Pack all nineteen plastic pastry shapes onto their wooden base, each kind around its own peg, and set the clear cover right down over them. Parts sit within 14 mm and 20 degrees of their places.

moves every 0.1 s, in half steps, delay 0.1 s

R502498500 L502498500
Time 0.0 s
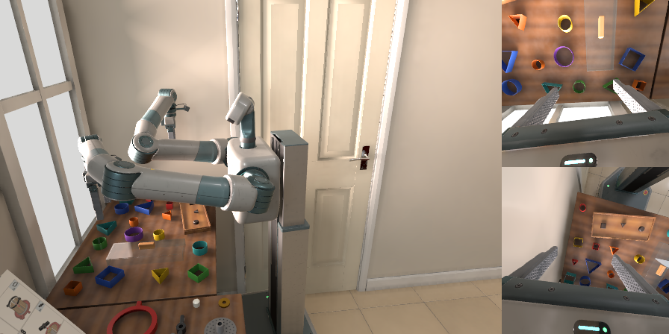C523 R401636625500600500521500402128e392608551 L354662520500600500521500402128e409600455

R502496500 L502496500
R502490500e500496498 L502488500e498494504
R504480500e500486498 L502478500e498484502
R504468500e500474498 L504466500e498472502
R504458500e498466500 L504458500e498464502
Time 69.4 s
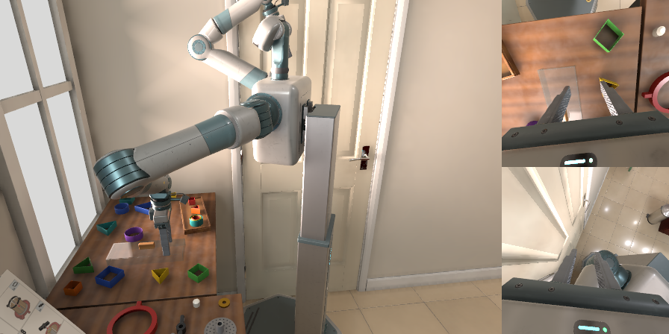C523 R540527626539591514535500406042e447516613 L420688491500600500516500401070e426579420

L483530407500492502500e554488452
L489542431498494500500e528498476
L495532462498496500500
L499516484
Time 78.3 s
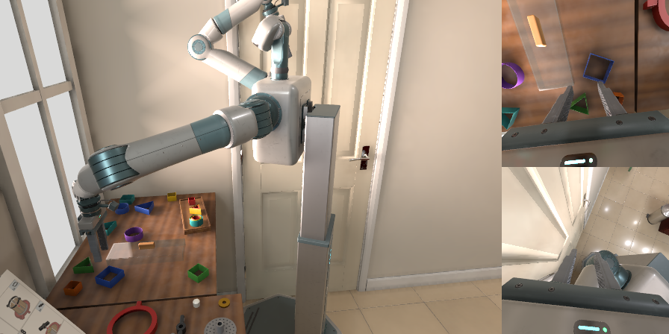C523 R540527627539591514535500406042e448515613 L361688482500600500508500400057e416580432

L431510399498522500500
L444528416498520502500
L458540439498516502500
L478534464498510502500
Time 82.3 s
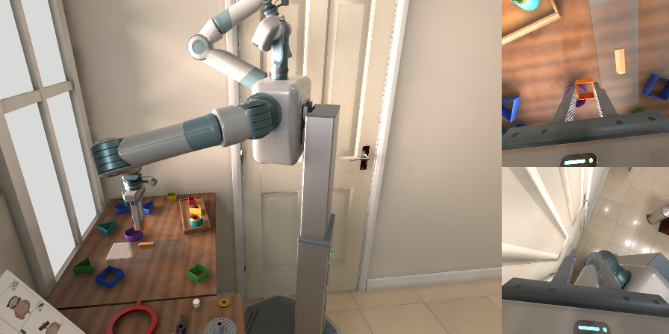C523 R540527627539591514535500406042e448515613 L383688535499600500507500400039e403584461

L564498619502492500500
L564498619502492500500
L564498617502492500500
L562496617500490500500
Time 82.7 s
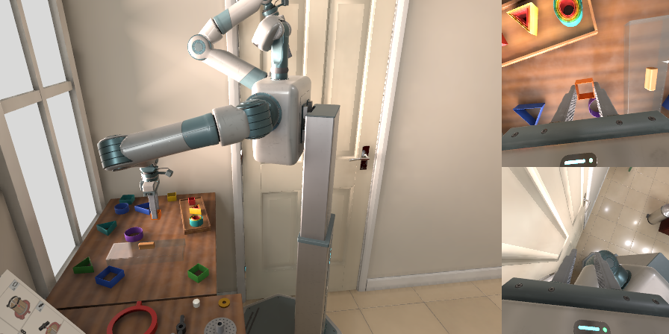C523 R540527627539591514535500406042e448515613 L394688556500600500513500401039e399587478

L562498617500490500500
L562498619500490500500
L564498619500490500500
L562498617502490502500e518514620
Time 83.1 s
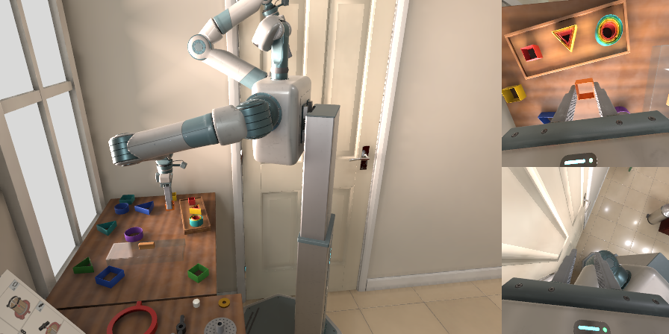C523 R540527627539591514535500406042e448515613 L404688577500600500519500402039e399591498

L562498615502492502500
L560502613502492500500
L555512602500492500500
L546520583500492500500
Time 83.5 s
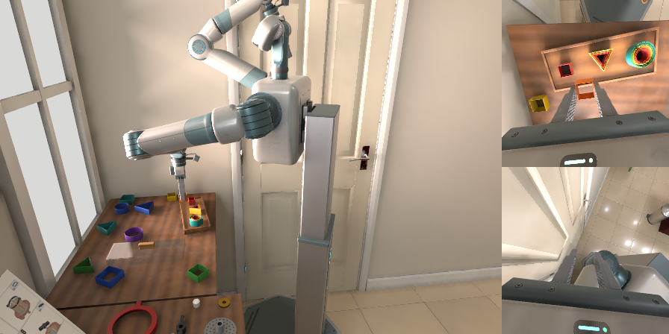C523 R541527627539591514535500406042e448515613 L415688597500600500524500403039e403593518

L530516552
hold
hold
hold
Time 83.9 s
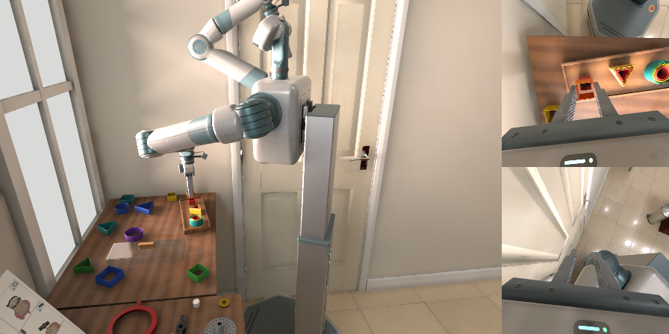C523 R541528628539591514535500406042e447515613 L421691609500600499528499404039e408596530

hold
hold
hold
L504502498502498500500
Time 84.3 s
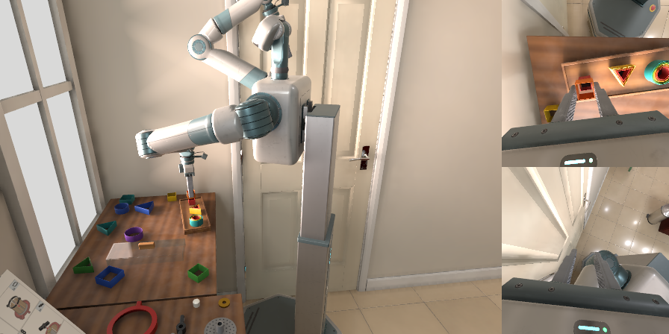C523 R541527627539591514535500406042e448515613 L421691609500600500528500404039e408596530

L504506496
L504514496
L502522496
L502534498
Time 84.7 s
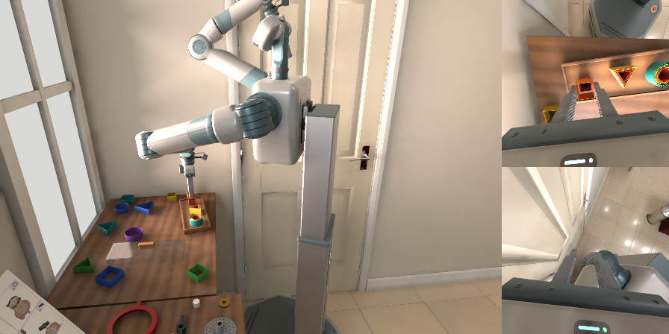C523 R541527627539591514535500406042e448515613 L421692609500600500529500404039e408597529

L502540498
L502538498
L502528498500500500510
L500514500
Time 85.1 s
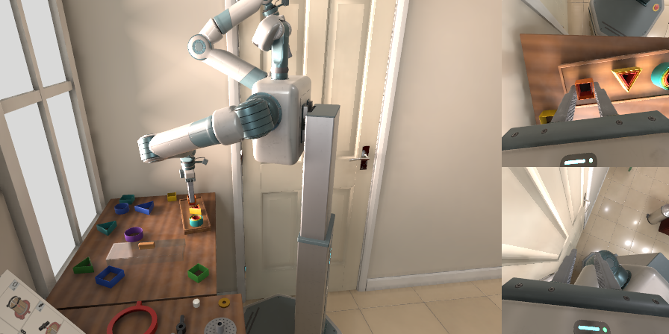C523 R541527627539591514535500406042e448515613 L421699608500600500529500404039e409601530

hold
L502500498
L502494498
L502464498
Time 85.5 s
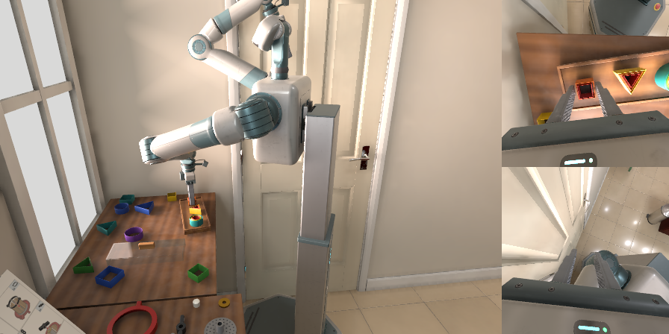C523 R541527627539591514535500406042e448515613 L421701609500600500529500404049e410603530

L498434500500502502500
L492428503500514506500
L485448507497528508516
L477470510497540510500
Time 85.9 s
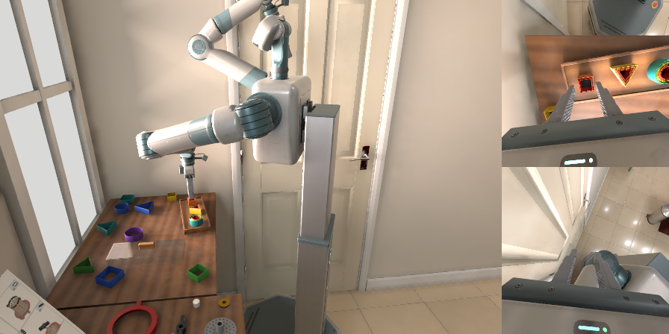C523 R541527627539591514535500406042e448515613 L420692609498600500524501403049e408597529

L471482516497544512500
L467488518499544512500
L467490520501544512500
L464492522501544512500
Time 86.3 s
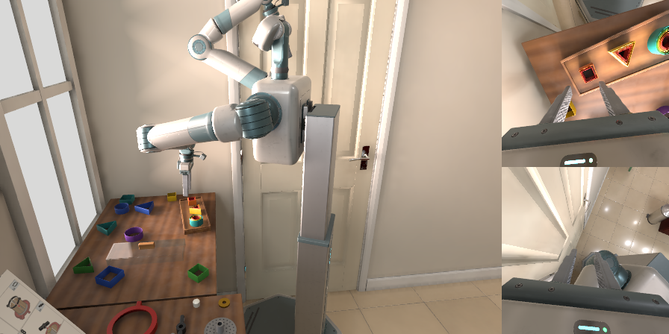C523 R541527627539591514535500406042e447515613 L415689612492600500498500400065e408592533

L464494522501544514500
L464496522503544512500
L466496522503544512500
L464496522505544512500
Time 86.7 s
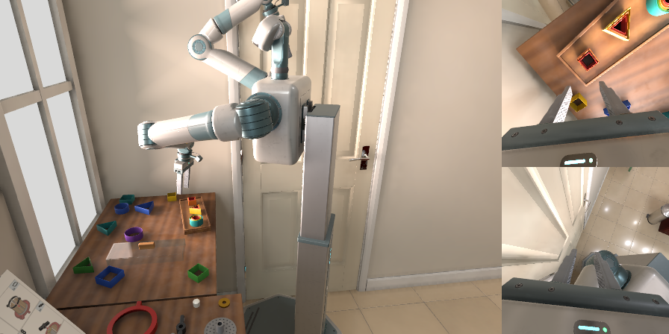C523 R541527627539591514535500406042e448515613 L408688616485599505471500404065e408590535

L466496522505544512500
L466496522507544511500
L466496524507544511500
L468498522507542511500
